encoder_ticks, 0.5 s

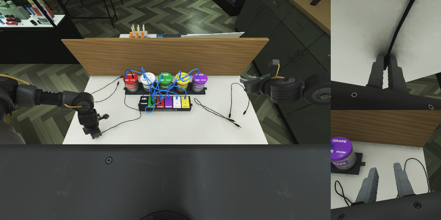R joints 84 81 -102 132 -29 -46 -85, 516 -419 267, 80 0 -60, 19 -95 25, 28. L joints 75 50 -127 114 -69 -24 -77, 287 435 15, -20 28 -94, -80 -60 -1, 9. Torso joints 829. Base. Head 0 63. Camera 113 0 705, 46 0 -89, 0 -100 0
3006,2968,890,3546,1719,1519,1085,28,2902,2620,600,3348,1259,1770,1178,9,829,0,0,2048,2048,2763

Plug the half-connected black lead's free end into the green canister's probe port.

3005,2969,890,3545,1722,1521,1082,28,2967,2614,629,3439,1207,1783,1254,0,829,0,0,2048,2048,2763
